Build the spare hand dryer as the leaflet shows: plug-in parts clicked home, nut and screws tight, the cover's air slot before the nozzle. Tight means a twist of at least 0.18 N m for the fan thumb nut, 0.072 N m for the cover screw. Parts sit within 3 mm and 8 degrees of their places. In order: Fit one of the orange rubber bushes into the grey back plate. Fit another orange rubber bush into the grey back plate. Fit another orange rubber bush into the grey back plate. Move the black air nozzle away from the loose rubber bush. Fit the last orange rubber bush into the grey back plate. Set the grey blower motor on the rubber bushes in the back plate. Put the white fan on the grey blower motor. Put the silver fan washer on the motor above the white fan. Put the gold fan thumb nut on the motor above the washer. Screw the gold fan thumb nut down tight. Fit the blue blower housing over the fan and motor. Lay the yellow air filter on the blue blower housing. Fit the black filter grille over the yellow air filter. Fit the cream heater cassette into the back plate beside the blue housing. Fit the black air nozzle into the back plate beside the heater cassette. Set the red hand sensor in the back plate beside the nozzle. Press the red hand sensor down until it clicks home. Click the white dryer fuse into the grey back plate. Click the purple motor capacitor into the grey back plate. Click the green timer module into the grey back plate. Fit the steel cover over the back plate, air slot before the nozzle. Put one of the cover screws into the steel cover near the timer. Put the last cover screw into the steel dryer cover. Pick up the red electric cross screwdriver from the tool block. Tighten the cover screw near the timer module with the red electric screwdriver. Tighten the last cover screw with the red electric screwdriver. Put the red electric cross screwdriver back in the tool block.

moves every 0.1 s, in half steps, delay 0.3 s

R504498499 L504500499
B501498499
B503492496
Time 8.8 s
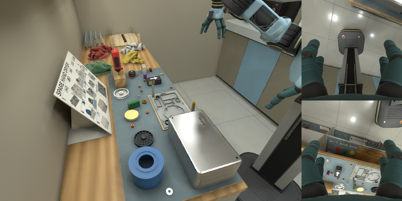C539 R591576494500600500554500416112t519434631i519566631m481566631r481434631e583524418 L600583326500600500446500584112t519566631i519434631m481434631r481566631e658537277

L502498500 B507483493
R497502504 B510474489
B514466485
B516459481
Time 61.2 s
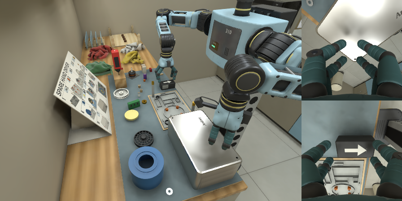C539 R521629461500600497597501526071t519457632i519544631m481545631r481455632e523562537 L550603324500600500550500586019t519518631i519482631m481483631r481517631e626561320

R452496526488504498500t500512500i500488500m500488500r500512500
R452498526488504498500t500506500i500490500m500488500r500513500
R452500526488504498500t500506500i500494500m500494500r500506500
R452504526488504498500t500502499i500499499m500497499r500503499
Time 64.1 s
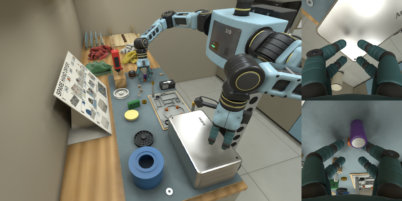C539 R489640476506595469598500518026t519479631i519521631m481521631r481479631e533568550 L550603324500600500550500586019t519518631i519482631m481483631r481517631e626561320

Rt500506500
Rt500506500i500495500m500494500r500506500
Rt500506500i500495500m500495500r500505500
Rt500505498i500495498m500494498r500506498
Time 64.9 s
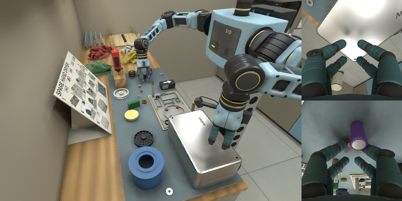C539 R489641476506595469598500518010t519487631i519513630m481512631r481488631e533568550 L550603324500600500550500586019t519518631i519482631m481483631r481517631e626561320

Rt500506498i500490496m500495498r500505498
hold
Rt500505498i500491496m500496498r500504498
Ri500492497
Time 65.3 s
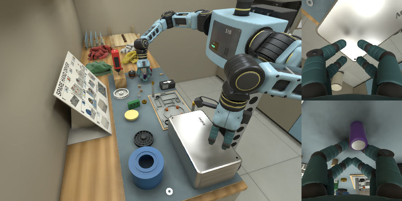C539 R489641476506595469598500518007t519488630i519512630m481506629r481494628e533568550 L550603324500600500550500586019t519518631i519482631m481483631r481517631e626561320

R502486500t500504499m500497499r500503499e496490497
R502462498500502500500
R506434489500504500500
R513408472500508500500i500493498m500497499r500503499
R520396449500512500500i500494498m500498499r500502499
R528396428500516500500
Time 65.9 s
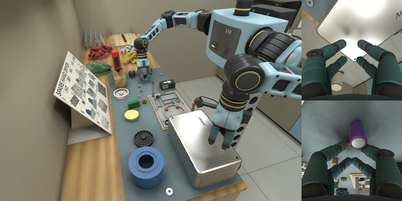C539 R489639476506595469598500518008t519488631i519512630m481507629r481493629e533566550 L550603324500600500550500586019t519518631i519482631m481483631r481517631e626561320

R535408409500520500500t500503499i500495498m500499500r500501500
R540422396500522500500i500496498m500501500r500501500
R544438386498524500500t500502499r500499500e453472438
R547450381498526500500i500496499e449470425
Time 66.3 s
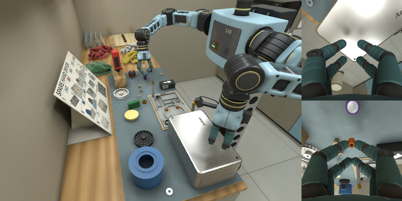C539 R491624469503595468599500512008t518488631i519512631m481507629r481493629e532563549 L550603324500600500550500586019t519518631i519482631m481483631r481517631e626560320

R547462377498528500500
R550470373498528500500t500504499i500493498m500497499r500503499
R550478371498528500500t500506498i500491496m500495498r500505498
R550486371498528500500
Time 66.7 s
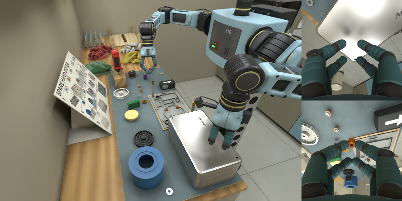C539 R497613451499595468600500498009t519487631i519512630m481508629r481492629e525558540 L550603324500600500550500586019t519518631i519482631m481483631r481517631e626561320

R550496371498528500500i500491497
R549504371498530500500t500505498i500493497m500497499r500503499e476484369
R548514373498530500500i500494498m500498499r500502499
R548522375498528502500t500504499m500498500
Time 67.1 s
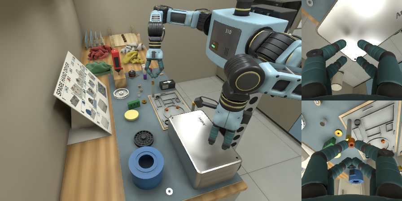C539 R504608430494595469598500483008t519488631i519512630m481507629r481494629e517554524 L550603324500600500550500586019t519518631i519482631m481483631r481517631e626561320

R547534379498528502500
R546548382498526502500m500498500r500502500
R543564392498524502500i500495498m500499500r500501500
R535580409498520502500t500503499i500496499m500501500r500499500
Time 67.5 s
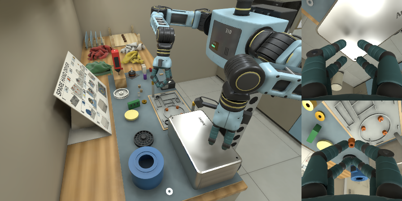C539 R512610409490595471594500467008t519488631i519512631m481507629r481493629e513552502 L550603324500600500550500586019t519518631i519482631m481483631r481517631e626560320

R527584434498516502500t500502499i500497499r500499500
R518578461i500498499m500502500r500498500
R507558483t500501500r500498501
R503534496i500497499r500499501
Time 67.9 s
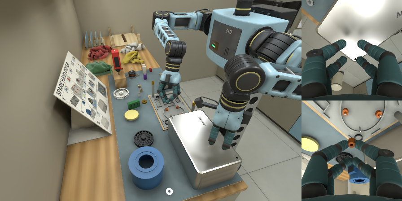C539 R518619390485595473589500454008t518488631i519512631m481507630r481493629e516556481 L550603323500600500550500586019t519518631i519482631m481483631r481517631e626560320

Rt500503499i500494498m500498499r500503499
Rt500504498m500497499
Rr500502499
Rt500503499i500496499m500499500
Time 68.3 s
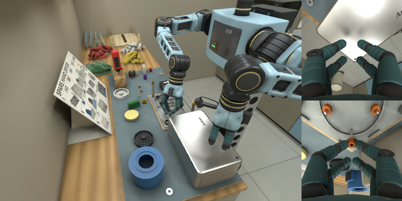C539 R520630385484595473587501451010t519487631i519513631m481509630r481491630e518562475 L550603324500600500550500586019t519518631i519482631m481483631r481517631e626560320

Ri500494498r500501500
Rt500504499i500493498m500498500r500502500
hold
R501498504t500504499i500495498m500499500r500501500
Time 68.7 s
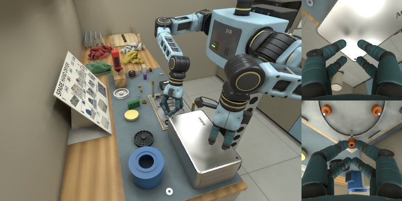C539 R520631385484595472587500451009t519488631i519513631m481507629r481493629e518562475 L550603324500600500550500586019t519518631i519482631m481483631r481517631e626560320

Rt500503499i500496499m500501500r500499500
Rt500502499i500497499
Rm500502500r500499500
Rt500501500i500497499r500499501
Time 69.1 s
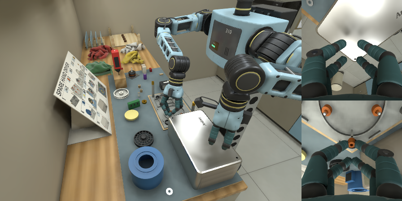C539 R520631385484595472587500451008t518488631i519512631m481507630r481493630e518562475 L550603324500600500550500586019t519518631i519482631m481483631r481517631e626560320

Ri500498499m500502501r500498501
Ri500497499m500500501r500499500
R502500502502502498500
R504502503i500498499m500501500
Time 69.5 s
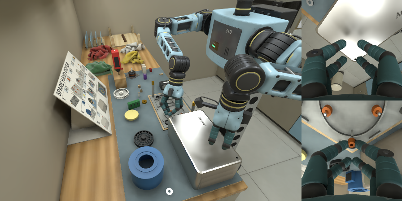C539 R520631385484595472587500451009t519487631i519513631m481509630r481492630e518562475 L550603324500600500550500586019t519518631i519482631m481483631r481517631e626560320

R504504503m500501500r500499500
R504508503
R501512504
R501514504
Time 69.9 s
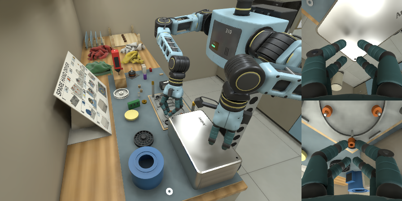C539 R520631385484595473587500450010t518487632i519513631m481510631r481491630e518562474 L550603324500600500550500586019t519518631i519482631m481483631r481517631e626560320

hold
R502506502
hold
hold
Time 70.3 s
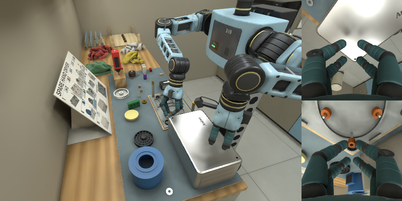C539 R520632385484595474587500450010t518487632i519513631m481510631r481490630e518563474 L550603324500600500550500586019t519518631i519482631m481483631r481517631e626560320

hold
R502510502
R502522502
R502528502
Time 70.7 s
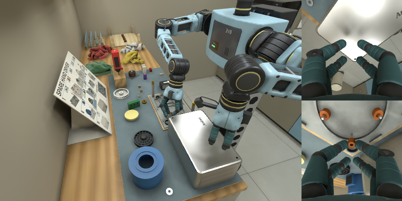C539 R520633385484595474587500450010t519487632i519513631m481510631r481490630e518564474 L550603324500600500550500586019t519518631i519482631m481483631r481517631e626560320

R502526502
R502516502
hold
hold
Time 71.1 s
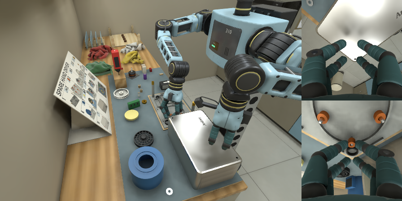C539 R520637385484595474587500450010t518487632i519513631m481510631r481490630e519566474 L550603324500600500550500586019t519518631i519482631m481483631r481517631e626560320

hold
Ri500499500
Rt500501500
Rt500499500i500501500m500501500r500499500
Rt500496500i500503500m500504500r500496500
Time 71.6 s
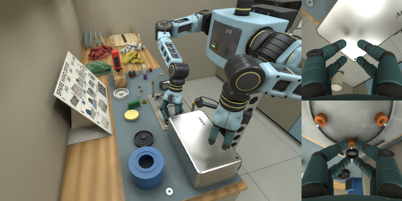C539 R520638385484595474587500450010t518487632i519513631m481510631r481490630e519566473 L550603324500600500550500586019t519518631i519482631m481483631r481517631e626560320

Rt500495500i500505500m500505500r500495500
Ri500503500m500505500r500495500
Rm500504501
Rr500497501
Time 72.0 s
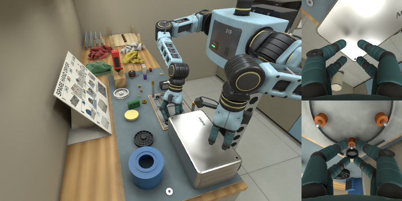C539 R520638385484595474587500450016t519484632i519516631m481513631r481487630e519566474 L550603324500600500550500586019t519518631i519482631m481483631r481517631e626560320

Rm500502500
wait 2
R501472504
R499444508t500495499i500505500m500505500r500495500e495466507
R489410524502500498500t500485499i500515500m500516500r500484500
R479394547505502497500
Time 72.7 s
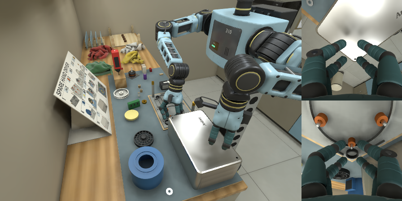C539 R520638385484595474587500450019t519482632i519518631m481517631r481483631e519566474 L550603324500600500550500586019t519518631i519482631m481483631r481517631e626560320

R465396577507504495500t500491500
R455406597507506495500
R446424614507506495500i500502500
R442438624509506494500
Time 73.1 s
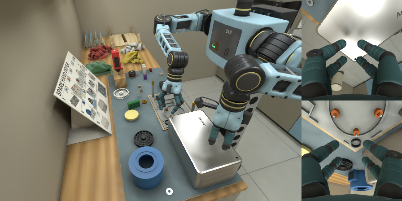C539 R518625390485596475586500449045t519469631i519530632m481530631r481470631e517560477 L550603323500600500550500586019t519518631i519482631m481483631r481517631e626561320

R439450629509506494500
R439460633511508494500
R438468635511508494500
R436476637511508494500
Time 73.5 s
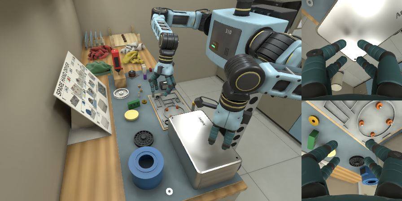C539 R510613407487597478585500447049t519467631i519532631m481533631r481467631e514553493 L550603324500600500550500586019t519518631i519482631m481483631r481517631e626561320

R436482637512508492500e518496601
R436488639511508494500e523498596
R436494639509508494500e528498591
R436500639509508494500e531508587
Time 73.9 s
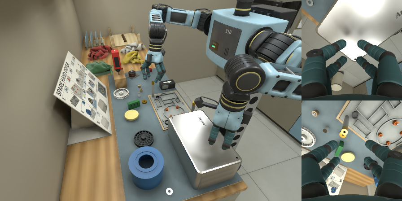C539 R500607429489598484582500443049t519467631i519532631m481533631r481467631e514551512 L550603324500600500550500586019t519518631i519482631m481483631r481517631e626561320

R436504639510508492500e531508575
R436508639512508492500
R436516637511508494500
R436522637511508494500
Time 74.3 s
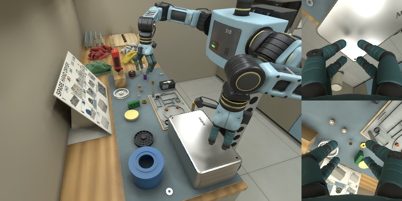C539 R490606450492599489580500440049t519467631i519532631m481533631r481467631e519551528 L550603324500600500550500586019t519518631i519482631m481483631r481517631e626561320

R438530635509508494500
R439538633509508494500
R441552629509508494500
R445566622509506494500
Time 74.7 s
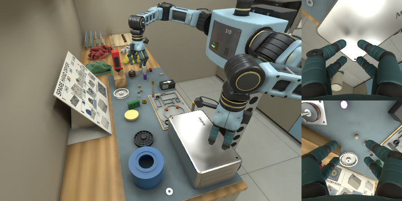C539 R479609472496600494577499437049t519467631i519532631m481533631r481467631e524553538 L550603324500600500550500586019t519518631i519482631m481483631r481517631e626561320

R454586603507506495500
R465600581507504497500
R478600551
R491584527
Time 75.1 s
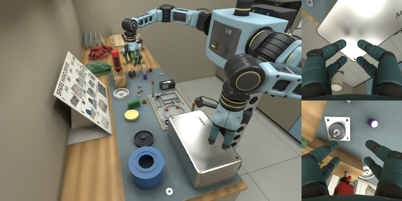C539 R470617492500600498575499434049t519467631i519533631m481533631r481467631e527557544 L550603324500600500550500586019t519518631i519482631m481483631r481517631e626561320

R498554510
R502528502
hold
hold
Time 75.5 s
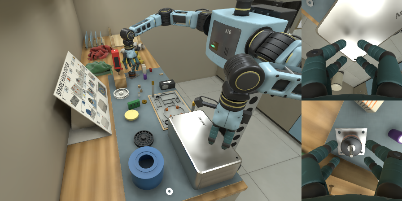C539 R466632500502600500574499432049t519467631i519533631m481533631r481467631e527562544 L550603324500600500550500586019t519518631i519482631m481483631r481517631e626561320

hold
hold
hold
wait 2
Re496492497
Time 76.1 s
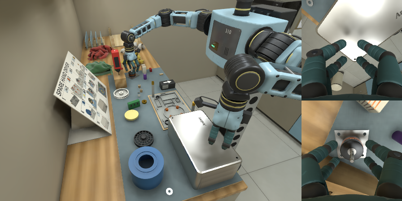C539 R466634500501600500574500432049t519467631i519533631m481533631r481467631e527563544 L550603324500600500550500586019t519518631i519482631m481483631r481517631e626561320

hold
R502498498
hold
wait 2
R502508500
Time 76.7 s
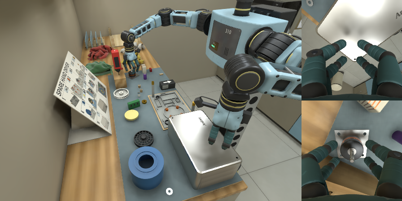C539 R466634500501600500574500432049t519467631i519533631m481533631r481467631e527562543 L550603324500600500550500586019t519518631i519482631m481483631r481517631e626561320

R502518500500502502500
R502524500
R500522500
hold
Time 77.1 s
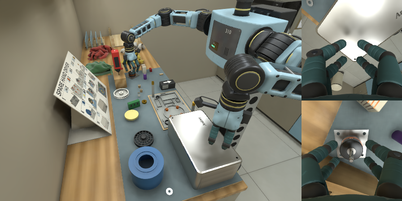C539 R466635500501600500574500432049t519467631i519533631m481533631r481467631e527562543 L550603324500600500550500586019t519518631i519482631m481483631r481517631e626561320

hold
R502502502
Rt500505500i500495500m500494500r500505500
Rm500490500
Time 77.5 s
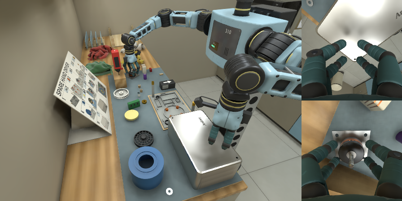C539 R466638500500600500573500432049t519467631i519533631m481533631r481467631e526563543 L550603324500600500550500586019t519518631i519482631m481483631r481517631e626561320

Rt500505500i500494500m500495500r500505500
Rt500505500i500494500m500495500r500506500
R502498500t500505500m500497500r500506500
Rt500507498i500489497m500488497r500511497
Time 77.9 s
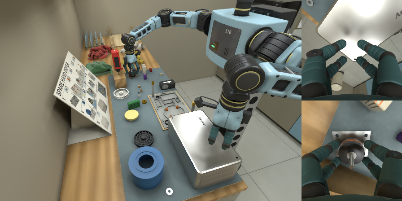C539 R466639500500600500573500432041t519471631i519529632m481527631r481471631e527563543 L550603324500600500550500586019t519518631i519482631m481483631r481517631e626561320

Rt500512496i500481493m500479493r500520493
Rt500510497r500519494
Rt500507498i500486496m500483495r500515495
Ri500488497m500485496r500513496
Rt500505499i500489497m500486496
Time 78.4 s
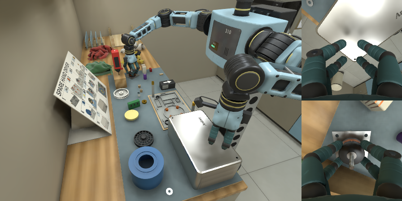C539 R466639500500600500573500432030t519477630i519523631m481524631r481475631e527563543 L550603324500600500550500586019t519518631i519482631m481483631r481517631e626561320

Ri500490497m500487496r500513496
Rr500512497
Rm500488497
Rt499505499i500491498
Rt499504499
hold
R502496500t500504499r500511497
Ri500492497m500489497
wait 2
R504470499
R507440495500498500500t500505499i500491498m500488497r500512497
R516406479500494500500
R528386456500488500500i500490497m500486496r500513496
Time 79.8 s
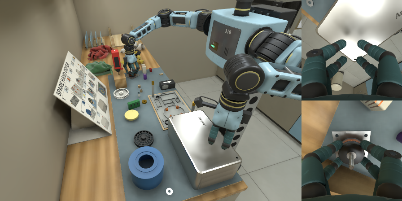C539 R466639500500600500573500432030t519477630i519523630m481524631r481475631e527563543 L550603324500600500550500586019t519518631i519482631m481483631r481517631e626561320

R545384431500480500500t499507498i500488496m500485495r500515495
R557394411500474500500i500487496m500484495r500516495
R566412396500470498500t499508498
R572430387500468498500e475472461
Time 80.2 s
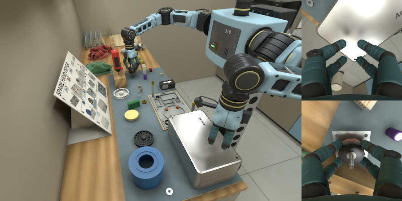C539 R468627497500600500575500434030t519477630i519523631m481524631r481475631e528560544 L550603324500600500550500586019t519518631i519482631m481483631r481517631e626561320

R577442380500466498500e471470450
R580454377500464498500t500507498e467472439
R582462375500462498500e466478433
R582470375498462500500e465482424
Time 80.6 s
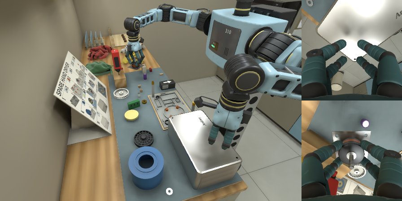C539 R478611480500600501585501448029t519477630i519522630m481524631r481475631e524554539 L550603324500600500550500586019t519518631i519482631m481483631r481517631e626560320

R583478373498462500500e467482416
R581486373498464500500e469484407
R583492371500464500500e471486395
R583498371500464500500e476492390
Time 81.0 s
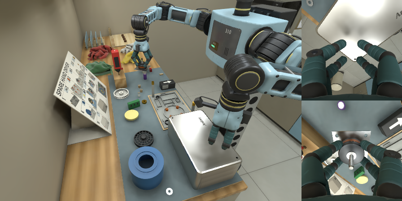C539 R491605459500600501594501466029t519477630i519522630m481524631r481475631e519550528 L550603324500600500550500586019t519518631i519482631m481483631r481517631e626561320

R583504373498462500500e481498383
R583512373498462498500e489500382
R582520375498462498500
R582528377498464500500
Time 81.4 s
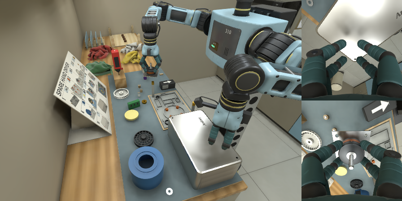C539 R501604441499600501599501483029t519477630i519522630m481524631r481475631e515548516 L550603324500600500550500586019t519518631i519482631m481483631r481517631e626561320

R579540380498466500500
R577554384498466500500
R568572397498470500500
R559586413498474502500
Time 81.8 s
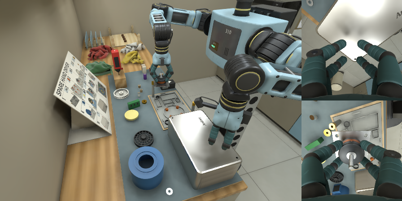C539 R514607420500600502600500504029t519477630i519522630m481524631r481475631e514549496 L550603324500600500550500586019t519518631i519482631m481483631r481517631e626561320

R542584441496482501500
R525574466
R510548488
R504524499498498502500
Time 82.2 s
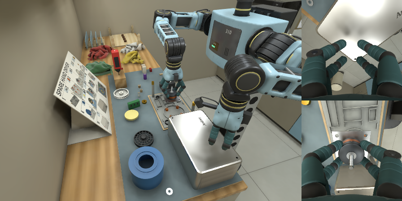C539 R525618402500600502598499521029t519477630i519522630m481524631r481475631e517554477 L550603323500600500550500586019t519518631i519482631m481483631r481517631e626561320

hold
Ri501488497m501484495r501516495
hold
hold
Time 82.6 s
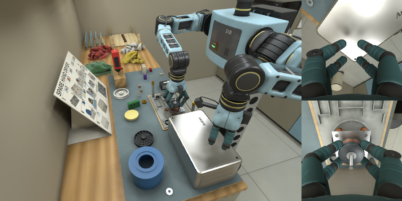C539 R528628398500600501597500525029t519477630i519522630m481524631r481475631e519559472 L550603324500600500550500586019t519518631i519482631m481483631r481517631e626561320

R502498502
hold
R501500504t499506498i501489496m501485495r501515495
Ri501489496m501485495r501514495
Ri501489497m501485496r501514496
Rt500508498i501488496m501483495r501517495
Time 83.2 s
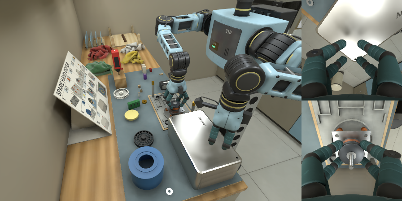C539 R528628398499600501597501526029t519477630i519522631m481524631r481475631e519560472 L550603324500600500550500586019t519518631i519482631m481483631r481517631e626561320

Rt500510497i501485495m501481493r501520493
Ri501485495m501480493r501520493
Ri501485495m501480493r501520493
Rt499509498i501485495m501481493r501519494
R501498504500500498500
R501500504
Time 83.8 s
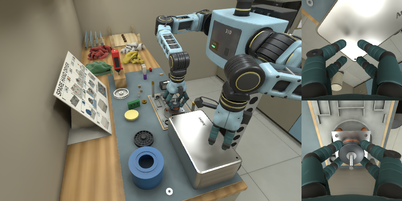C539 R528629398499600501597501526029t519477630i519522631m481524631r481475631e519560472 L550603324500600500550500586019t519518631i519482631m481483631r481517631e626561320

R501504504i501486495m501481493r501518494
R501508504t500508498i501486496m501482494r501517495
R501512504i501487496m501482494r501517495
R502516502
R502520502i501488496m501483494r501517495
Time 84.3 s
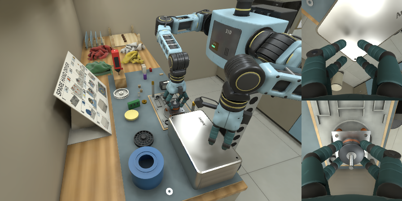C539 R528629398500600501597500526029t519477630i519522631m481524631r481475631e519560473 L550603324500600500550500586019t519518631i519482631m481483631r481517631e626561320

R502518502
hold
R504504503
Rt499507498i501488497m501484495r501517495
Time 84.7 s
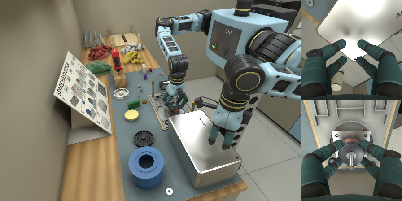C539 R528632398500600501597499526029t519477630i519522631m481524631r481475631e519561472 L550603324500600500550500586019t519518631i519482631m481483631r481517631e626561320

hold
Ri501488496m501484494r501516495
Ri501488496m501483494r501516495
R502500502t500506499i501490497m501486496r501514496
